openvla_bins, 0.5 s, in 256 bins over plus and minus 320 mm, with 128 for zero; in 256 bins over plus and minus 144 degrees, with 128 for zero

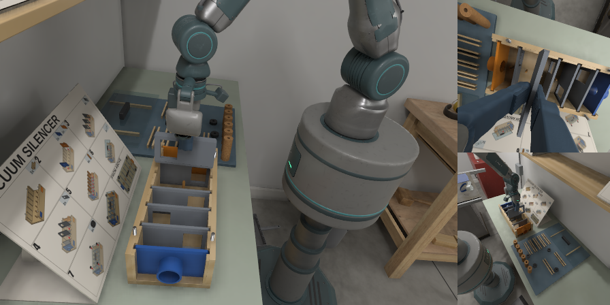R -103 -20 725, -15 80 59, -1 59 -81, 8. Base. Camera 621, 14 -80 -58

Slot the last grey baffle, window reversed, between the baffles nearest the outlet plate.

127 134 131 128 127 127 0 128 128 128
